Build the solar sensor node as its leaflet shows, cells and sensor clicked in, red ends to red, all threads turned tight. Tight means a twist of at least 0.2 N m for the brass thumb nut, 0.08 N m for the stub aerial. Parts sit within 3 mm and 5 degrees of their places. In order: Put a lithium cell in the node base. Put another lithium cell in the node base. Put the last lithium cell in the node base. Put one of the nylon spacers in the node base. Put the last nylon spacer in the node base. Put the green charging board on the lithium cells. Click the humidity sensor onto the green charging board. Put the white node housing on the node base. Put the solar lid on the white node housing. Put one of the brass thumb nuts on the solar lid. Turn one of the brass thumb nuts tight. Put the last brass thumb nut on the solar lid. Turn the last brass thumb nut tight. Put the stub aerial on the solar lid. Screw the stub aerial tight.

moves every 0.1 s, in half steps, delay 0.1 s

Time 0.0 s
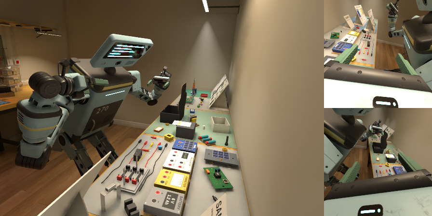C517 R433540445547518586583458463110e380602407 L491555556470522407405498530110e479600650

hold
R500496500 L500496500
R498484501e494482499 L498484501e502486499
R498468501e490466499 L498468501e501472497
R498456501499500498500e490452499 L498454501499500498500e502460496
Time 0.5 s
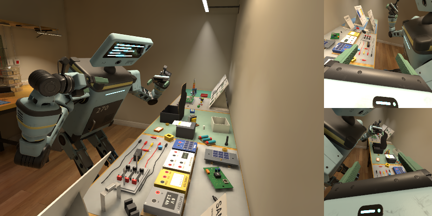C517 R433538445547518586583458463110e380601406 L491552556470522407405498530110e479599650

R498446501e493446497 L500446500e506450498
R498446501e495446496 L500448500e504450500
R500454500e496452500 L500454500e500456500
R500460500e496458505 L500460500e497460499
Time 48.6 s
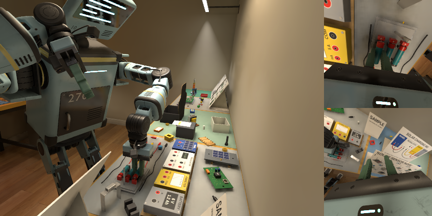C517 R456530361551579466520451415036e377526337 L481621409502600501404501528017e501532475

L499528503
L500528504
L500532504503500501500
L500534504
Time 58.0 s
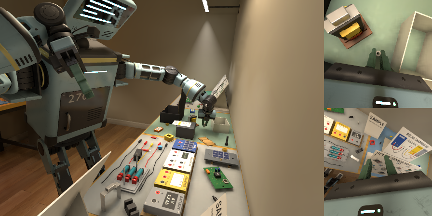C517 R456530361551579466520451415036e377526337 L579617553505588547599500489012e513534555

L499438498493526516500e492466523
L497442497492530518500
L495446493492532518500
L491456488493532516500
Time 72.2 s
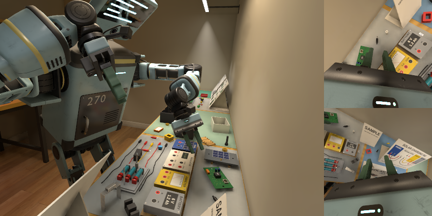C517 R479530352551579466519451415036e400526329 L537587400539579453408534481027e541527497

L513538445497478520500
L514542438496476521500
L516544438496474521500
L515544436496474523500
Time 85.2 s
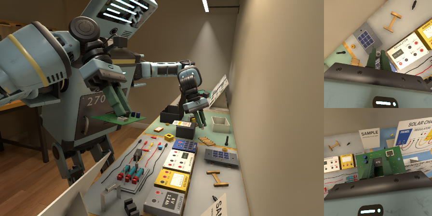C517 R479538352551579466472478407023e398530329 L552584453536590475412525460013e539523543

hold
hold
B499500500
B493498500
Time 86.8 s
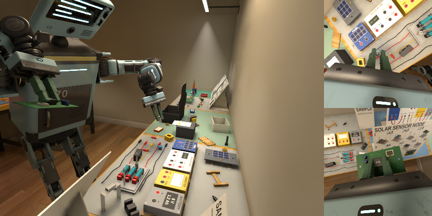C517 R426537367551579465472477407023e346530345 L499583469537590475412525459013e486523559

hold
hold
hold
hold
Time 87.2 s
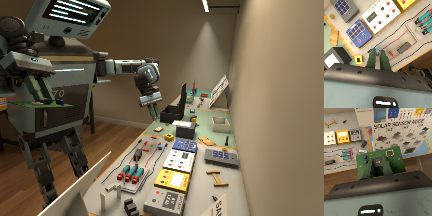C517 R424538368550579465472477407023e343530345 L497584470536590476412525459013e483523560

hold
hold
hold
L500502496
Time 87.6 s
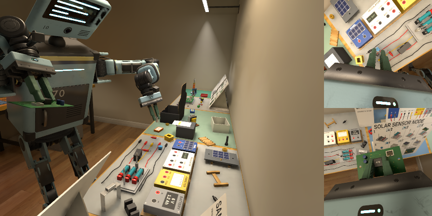C517 R424537368550579465472477407023e343530345 L497583470536590475412525459013e483523560

L491504478499504503500
L483506457497510503500
L473510433496516506500
L467514412495520509500
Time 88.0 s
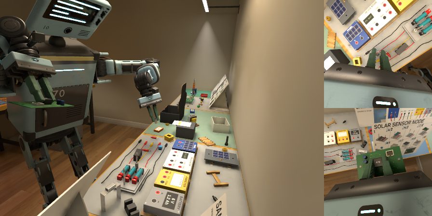C517 R424537368550579465472477407023e343530345 L495584465534590473410523462013e484524556

L463516401493522509500e514506421
L460516400493522509500e510506418
L460514400493522509500e506510418
L461516402493522509500
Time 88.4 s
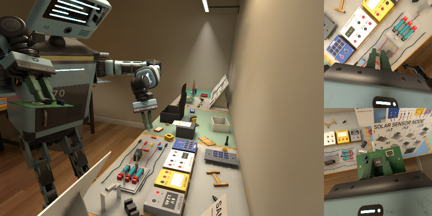C517 R424537368550579465472477407023e343530346 L487587445523591465404516476013e487525540

L461512402493524509500
L460514400493524509500
L460514400493522509500
L461514402493522509500e483520419
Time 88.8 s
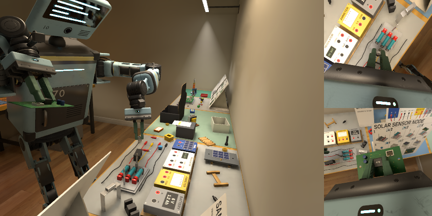C517 R424537368550579465472477407023e343530346 L479591424510590459401508493013e487530522

L464518411493520509500e478520425
L469522422494518507500
L481528452495512504500
L492532480
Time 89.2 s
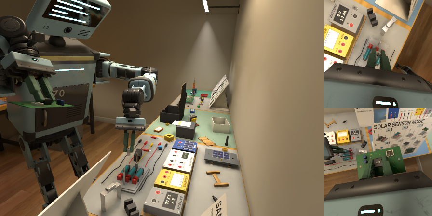C517 R424537368550579465472477407023e342530346 L471595404497589454400501508013e482534505

L499520496
hold
hold
hold
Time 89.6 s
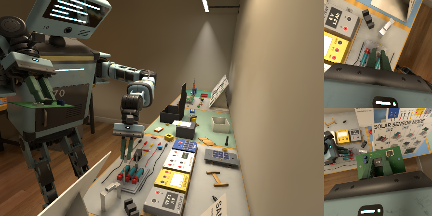C517 R424537368550579465472477407023e342530346 L470599401496588453400500510013e481538503

L500506489
L497510477
L496510474
L497508477502500499500
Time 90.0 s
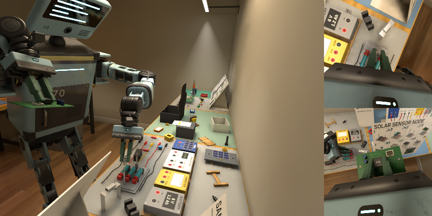C517 R424538368550579465472477407023e342530346 L469601398496588453400500510013e480538500

L497508488
L499510496
L500512500
L500514500
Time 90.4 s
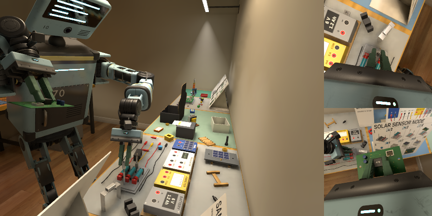C517 R424537368550579465472477407023e342530346 L469603396496589454400501510013e478539497

L500512500
L500510500
L500506500
hold
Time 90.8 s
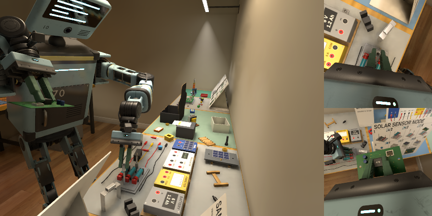C517 R424537368550579465472477407023e342530346 L469605396496589454400501510013e478541497

hold
L500508500
L501516502
L501518502
L500516500
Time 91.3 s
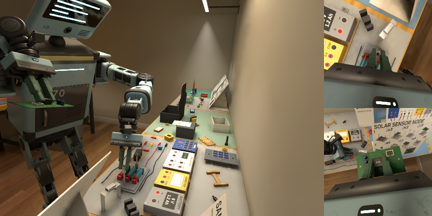C517 R424537368550579465472477407023e342530346 L469607396496589454400501510013e478542497

L500510500
hold
hold
hold
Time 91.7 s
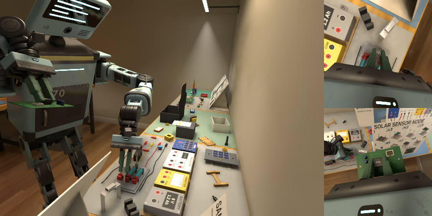C517 R424537368550579465472477407023e342530346 L469609396496589454400501510013e477543497

L500516500
L500536500
L500548500
L500548500
L500540500
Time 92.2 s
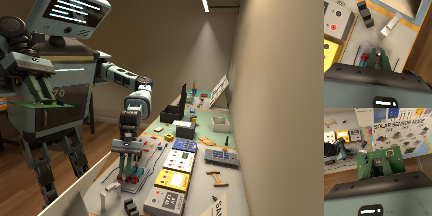C517 R424538368550579465472477407023e342530346 L469615396496589454400500510013e476547496

L500532500
L500518500
hold
hold
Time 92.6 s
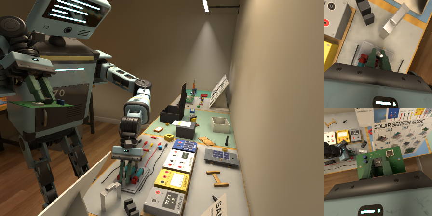C517 R424537368550579465472477407023e342530346 L469621396496588453401501510013e475550495

hold
L500506500
L500502500502500499510
L500502500502500499506
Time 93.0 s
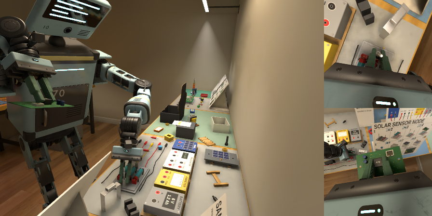C517 R424538368550579465472477407023e342530346 L469621396496589454401501510013e475550495

L500502500500500500500
hold
hold
hold
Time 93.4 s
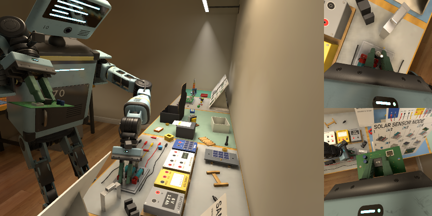C517 R424537368550579465472477407023e342530346 L469621396496589454401501510019e475550495

hold
L500480500
L500462500
L498450501
L500448504500500500516e514464507
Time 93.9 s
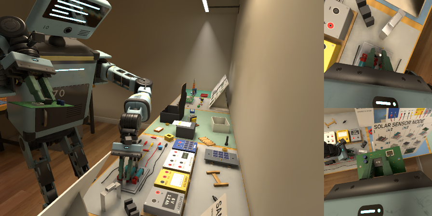C517 R424537368550579465472477407023e342530346 L469616396496589454400501510019e476548496

L503434512
L508426525501498497500
L518442555503496490500
L530468585503492486500
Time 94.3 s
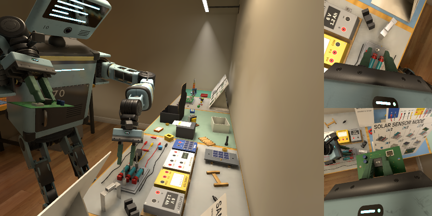C517 R424537368550579465472477407023e342530346 L470602400498589454400503509035e480539500

L536482600504490483500
L538482601503490481500
L537484599503492481500
L537484599505492481500e514472583
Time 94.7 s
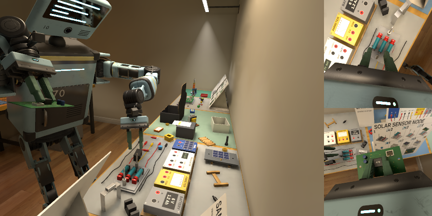C517 R424537368550579465472477407023e342530346 L478597421513589456401516502035e486533517

L536484600505490481500e507474583
L537482599503490480500e502480585
L538482601503490480500e496484588
L536486602505490481500e492490587
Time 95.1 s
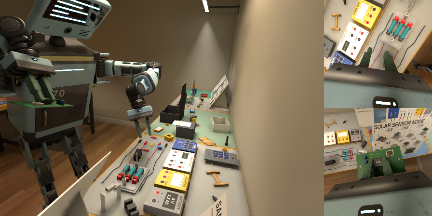C517 R424537368550579465472477407023e343530345 L486593443530586459405530496035e488528536

L537482599505490481500e485490588
L537482597503490481500e480492590
L533484592504492483500e476496585
L530486585505492485500e474500575
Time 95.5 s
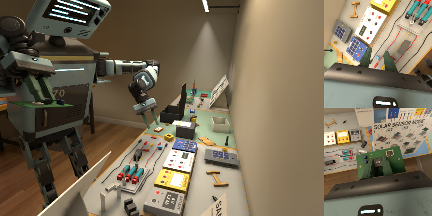C517 R424537368550579465472477407023e342530346 L494589464544582464411544490035e485526556

L523488564504494488500e478498558
L515494543503496490500
L508496520
hold
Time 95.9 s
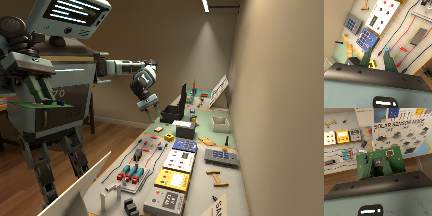C517 R424538368550579465472477407023e343530345 L498587477552579468415551488035e480526569

hold
hold
hold
R510516513502500499500
R521534526504500499500
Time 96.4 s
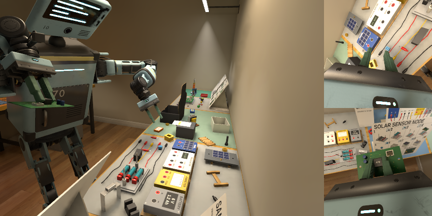C517 R424538368550579465471477407023e343530345 L498587477552579468415551487035e479526569

R535552540505500496500
R545562549505498496500
R548572556507498495500
R549574558507500495500
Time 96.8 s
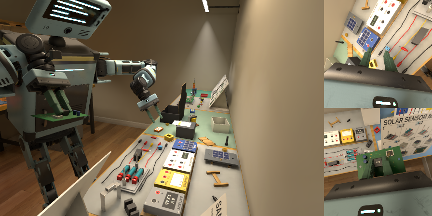C517 R432550377552579468472481406023e350535347 L498587477552579468415551487035e479526569

R549574558507500495500
R549572558509498494500
R549574558508498493500
R549574558506500493500
